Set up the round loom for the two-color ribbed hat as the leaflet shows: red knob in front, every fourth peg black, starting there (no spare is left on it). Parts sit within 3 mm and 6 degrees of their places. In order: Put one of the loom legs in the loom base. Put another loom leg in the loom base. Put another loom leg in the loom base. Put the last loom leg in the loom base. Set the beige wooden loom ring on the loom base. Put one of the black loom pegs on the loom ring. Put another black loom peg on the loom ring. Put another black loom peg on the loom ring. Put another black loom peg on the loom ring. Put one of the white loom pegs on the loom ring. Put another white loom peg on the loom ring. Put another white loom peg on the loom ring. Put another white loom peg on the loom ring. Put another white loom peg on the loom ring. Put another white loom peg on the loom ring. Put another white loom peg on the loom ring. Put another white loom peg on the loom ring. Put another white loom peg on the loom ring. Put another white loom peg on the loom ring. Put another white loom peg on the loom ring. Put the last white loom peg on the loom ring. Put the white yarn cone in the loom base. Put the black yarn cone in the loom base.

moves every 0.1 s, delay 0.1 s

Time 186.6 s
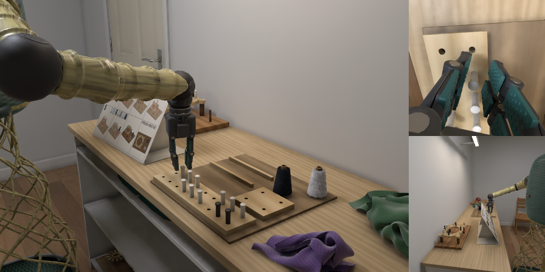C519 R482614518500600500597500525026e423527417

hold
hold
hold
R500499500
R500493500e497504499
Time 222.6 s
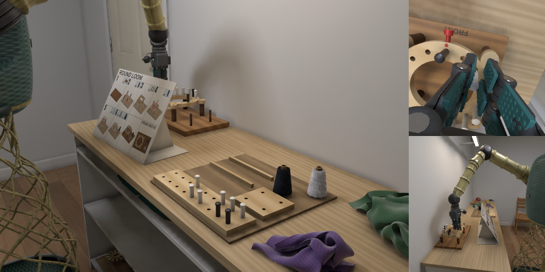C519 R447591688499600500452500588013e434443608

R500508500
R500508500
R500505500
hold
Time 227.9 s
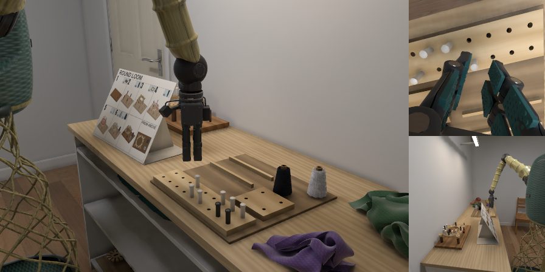C519 R491600497500600501493499600026e451431476

R499515501
R499510501
R499505501
hold
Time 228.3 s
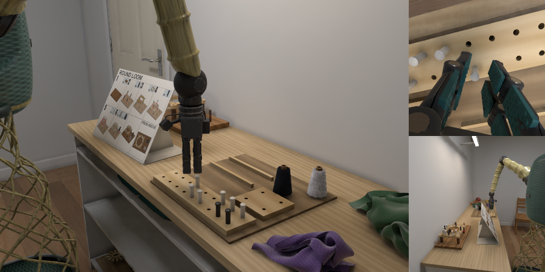C519 R491608497500600500493500600026e456436479

hold
hold
R500505500
R499511500
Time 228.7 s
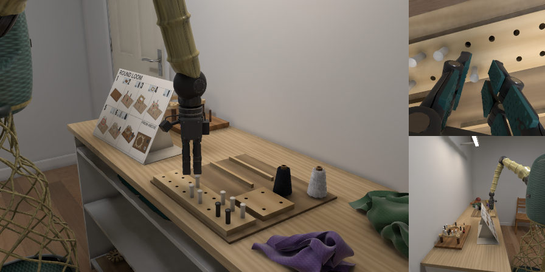C519 R490608497500600500493500600026e457436479

R499513501
R500510501
R499506500
hold
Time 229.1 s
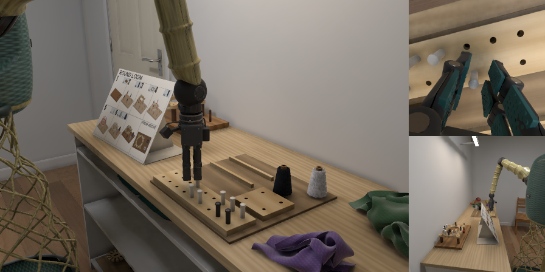C519 R490613497500600500493500600026e460440481

hold
R500499501500500500481
hold
hold
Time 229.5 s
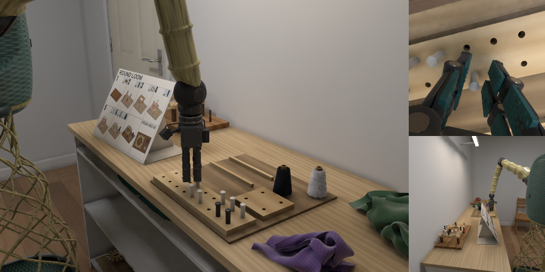C519 R490614497500600500493500600022e460441481

hold
R499498500
R499493500
R499486501
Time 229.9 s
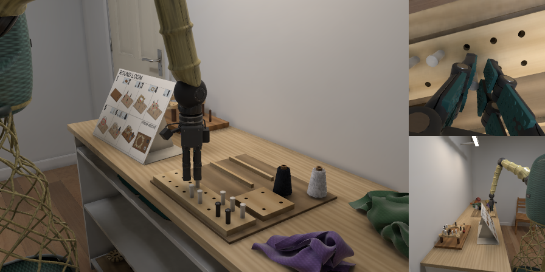C519 R490613497500600500493500600013e460440481

R500478501
R499471500
R499461502
R500452504
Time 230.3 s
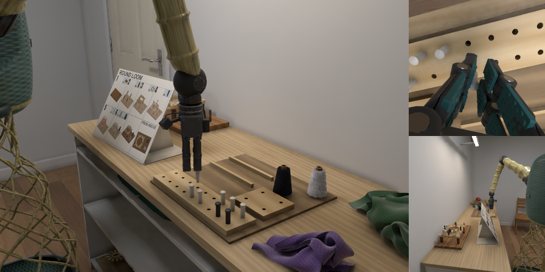C519 R490604497500600501493499600013e454434478

R503450513e471467496
R505455524e479472506
R509470538e493484517
R511485548500499501500e507494526
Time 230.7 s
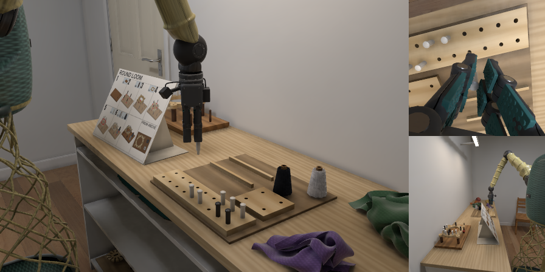C519 R491584503501600500493500600013e443420476

R510495551e514499533
R508498553500499500500e514500535
R503498555
R500497555501499499500
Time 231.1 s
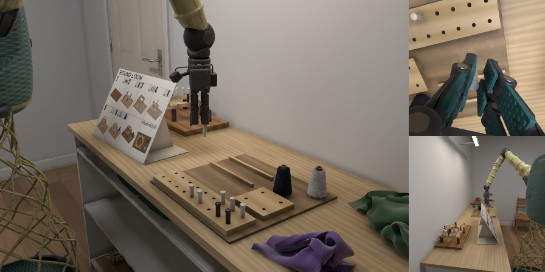C519 R496580524499600499491501600013e447418490

R498497555
R497498554501499500500
R495498554
R494498554501499500500
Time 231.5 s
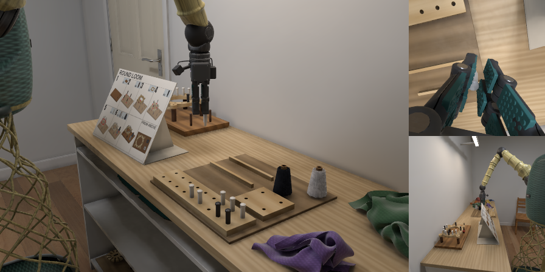C519 R496579548500600499490501600013e451418508

R492497554501498500500
R490497553
R489498553
R489498553501499500500e497499541
